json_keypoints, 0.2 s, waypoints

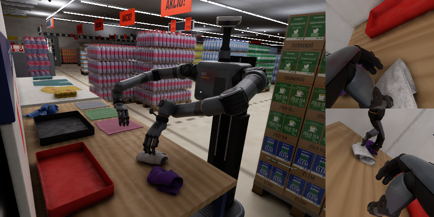R 514 -327 102, 10 33 -94, 26 90 34, 50, tips 17 13 123, 27 80 125, 6 80 125, -16 80 121. L 520 -29 73, 0 0 -100, -92 -40 0, 61, tips 17 -8 123, 27 -85 124, 6 -86 124, -16 -86 121. Base. Camera 1026 654 537, -61 -74 -29, -78 63 4
{"right": {"points": [502.9, -366.5, 214.3, 505.1, -358.6, 89.6, 523.5, -295.3, 113.6], "thumb": [16.6, 13.4, 123.3], "index": [26.6, 79.9, 124.6], "middle": [5.6, 80.2, 124.6], "ring": [-15.5, 80.0, 120.9]}, "left": {"points": [520.1, -28.7, 192.6, 483.5, -44.6, 72.5, 557.5, -12.6, 72.8], "thumb": [16.8, -8.4, 123.2], "index": [27.1, -85.4, 124.5], "middle": [5.6, -85.6, 124.4], "ring": [-16.0, -85.6, 121.4]}, "base": [0.0, 0.0, 0.000]}

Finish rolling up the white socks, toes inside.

{"right": {"points": [502.9, -366.4, 214.3, 505.1, -358.7, 89.5, 523.6, -295.1, 113.6], "thumb": [16.6, 13.1, 123.3], "index": [26.2, 80.1, 124.6], "ring": [-15.2, 80.2, 120.9]}, "left": {"points": [518.1, -28.9, 190.3, 477.6, -46.3, 70.2, 559.2, -11.1, 70.4], "thumb": [16.7, -4.6, 123.2], "index": [27.5, -88.0, 124.5], "middle": [5.6, -88.3, 124.4], "ring": [-16.4, -88.3, 121.4]}}
